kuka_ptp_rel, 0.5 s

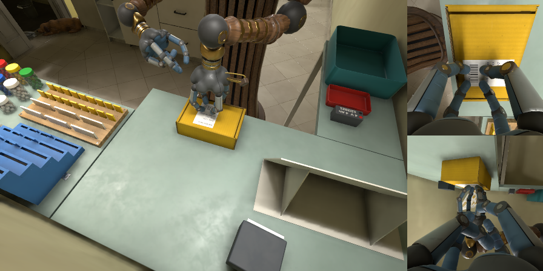R joints -16 -34 35 119 84 -69 -132, 422 -229 966, 55 74 -39, -48 66 57, 0, tips 0 33 120, 18 0 179, 0 42 179, -15 -1 179. L joints -18 15 -23 94 6 -108 -105, 528 -92 891, 1 0 -100, 84 54 1, 36, tips 0 27 178, 29 0 179, 0 -28 179, -28 -1 178. Torso joints 528. Base. Camera 1066 -52 1463, -57 -6 -82, -12 99 1

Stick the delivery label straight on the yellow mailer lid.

R: PTP_REL {A1 0.09, A2 -0.16, A3 -0.12, A4 0.17, A5 0.01, A6 0.09, A7 -0.04}
R: GRIP(40.0)
R: SET_thumb({thumb_x 0.0, thumb_y -66.6, thumb_z 59.2})
R: SET_index({index_x 16.1, index_y 0.5, index_z -0.4})
R: SET_middle({middle_x 0.0, middle_y -7.3, middle_z 0.4})
R: SET_ring({ring_x -19.9, ring_y 0.6, ring_z 0.4})
L: PTP_REL {A1 2.60, A2 -3.72, A3 0.21, A4 10.44, A5 -1.99, A6 -1.60, A7 -2.78}
L: GRIP(67.8)
L: SET_thumb({thumb_x 0.0, thumb_y 19.2, thumb_z 0.0})
L: SET_index({index_x 16.7, index_y -0.1, index_z 0.0})
L: SET_middle({middle_x 0.0, middle_y -16.5, middle_z 0.0})
L: SET_ring({ring_x -18.9, ring_y 0.4, ring_z -0.4})
